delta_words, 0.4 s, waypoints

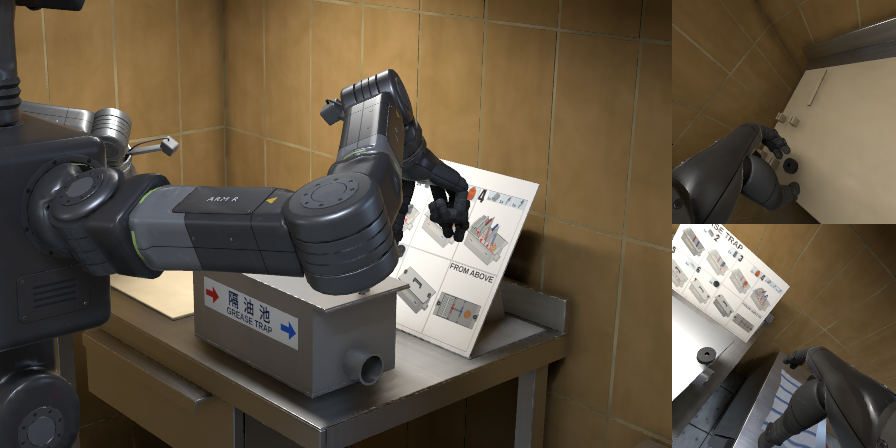R 119 449 1412, 0 100 0, 75 0 66, 96, tips 15 -12 123, 24 105 124, 6 106 125, -10 40 66, -22 39 60. L -381 614 2007, 0 100 -1, 8 -1 -100, 42, tips 15 -18 124, 24 -75 125, 7 -75 125, -10 -41 66, -22 -39 59. Base. Camera 723, 0 29 96, 100 -1 0

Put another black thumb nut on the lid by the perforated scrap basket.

R right 0 tipaway 0t500500500i500500500m500500500r500501499l500500500 L left 33 down 47 away 34 tipaway 1 ccw 6 close 1t499499500r500500500l500500499 B500500500
